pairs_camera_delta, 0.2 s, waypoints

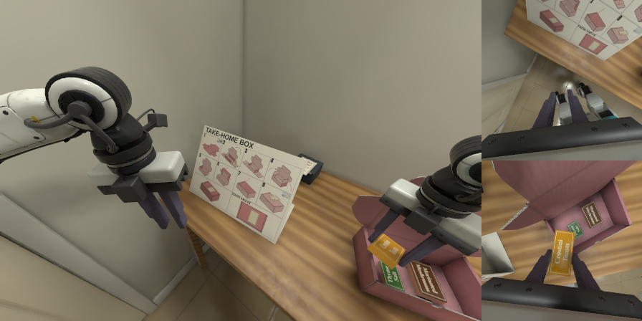R 350 207 380, 2 80 60, 50 51 -70, 51. L -146 131 346, 9 78 61, 100 -6 -7, 30. Camera 558, 0 -79 -62

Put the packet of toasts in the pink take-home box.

R: position x=+57 y=+21 z=-16 rotation rx=-1.5 ry=-5.3 rz=-2.2 grip=-2 | L: position x=+0 y=+0 z=+0 rotation rx=+0.1 ry=-0.1 rz=+0.0
